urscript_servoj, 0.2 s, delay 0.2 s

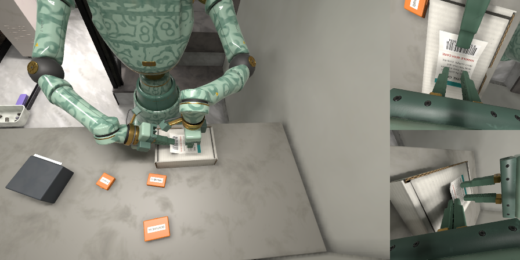R joints 65 16 -71 70 125 -53 -141, 539 85 87, 0 88 -47, 0 47 88, 0. L joints 65 24 -54 87 104 -131 6, 538 153 88, 4 -1 -100, -100 0 -4, 26. Torso joints 317. Base. Camera 825 98 685, -48 11 -87, 9 99 8
servoj([1.1390, 0.2783, -1.2477, 1.2157, 2.1800, -0.9276, -2.4558]) # right
rq_move(255) # right
servoj([1.1296, 0.4266, -0.9487, 1.5241, 1.8166, -2.2915, 0.1058]) # left
rq_move(195) # left
set_torso([0.317])
set_base([0.000, 0.000, 0.0000])

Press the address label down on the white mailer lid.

servoj([1.1395, 0.2760, -1.2467, 1.2101, 2.1827, -0.9312, -2.4573]) # right
rq_move(254) # right
servoj([1.1047, 0.3992, -0.9513, 1.5002, 1.7592, -2.2558, 0.0785]) # left
set_base([0.000, 0.000, -0.0001])
